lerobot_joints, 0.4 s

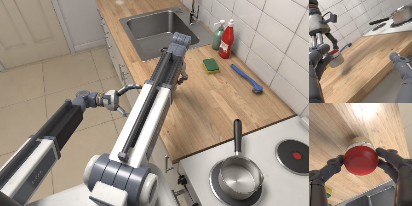R joints 41 97 118 9 -88 -100, 504 -516 1014, 21 3 -98, 50 86 14, 54, tips 0 -36 145, 12 34 146, -12 35 146. L joints -29 72 192 92 -89 -52, 450 -328 1009, -46 -89 3, -74 36 -56, 110, tips 0 64 146, 12 -63 146, -12 -63 147. Torso joints 682. Camera -208 -185 1755, 62 -21 -75, -36 -93 -4
{"right_j1.pos": 41.3, "right_j2.pos": 96.6, "right_j3.pos": 118.0, "right_j4.pos": 9.5, "right_j5.pos": -88.5, "right_j6.pos": -100.3, "right_grip.pos": 43, "right_thumb_x.pos": 0.0, "right_thumb_y.pos": -36.0, "right_thumb_z.pos": 145.2, "right_index_x.pos": 11.5, "right_index_y.pos": 34.2, "right_index_z.pos": 146.1, "right_middle_x.pos": -11.5, "right_middle_y.pos": 35.2, "right_middle_z.pos": 146.1, "left_j1.pos": -28.8, "left_j2.pos": 72.0, "left_j3.pos": 192.0, "left_j4.pos": 92.3, "left_j5.pos": -89.0, "left_j6.pos": -52.3, "left_grip.pos": 87, "left_thumb_x.pos": 0.0, "left_thumb_y.pos": 64.1, "left_thumb_z.pos": 145.6, "left_index_x.pos": 11.5, "left_index_y.pos": -63.1, "left_index_z.pos": 146.4, "left_middle_x.pos": -11.5, "left_middle_y.pos": -63.0, "left_middle_z.pos": 147.1, "t1.pos": 681.9}

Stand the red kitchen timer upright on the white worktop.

{"right_j1.pos": 37.4, "right_j2.pos": 92.7, "right_j3.pos": 144.1, "right_j4.pos": 1.9, "right_j5.pos": -85.1, "right_j6.pos": -100.2, "right_grip.pos": 31, "right_thumb_x.pos": 0.0, "right_thumb_y.pos": -13.3, "right_thumb_z.pos": 139.3, "right_index_x.pos": 11.5, "right_index_y.pos": 16.6, "right_index_z.pos": 142.2, "right_middle_x.pos": -11.5, "right_middle_y.pos": 17.6, "right_middle_z.pos": 142.4, "left_j1.pos": -28.8, "left_j2.pos": 72.0, "left_j3.pos": 191.7, "left_j4.pos": 92.3, "left_j5.pos": -89.0, "left_j6.pos": -52.3, "left_grip.pos": 87, "left_thumb_x.pos": 0.0, "left_thumb_y.pos": 63.8, "left_thumb_z.pos": 145.5, "left_index_x.pos": 11.5, "left_index_y.pos": -63.5, "left_index_z.pos": 146.8, "left_middle_x.pos": -11.5, "left_middle_y.pos": -63.4, "left_middle_z.pos": 147.0, "t1.pos": 682.0}
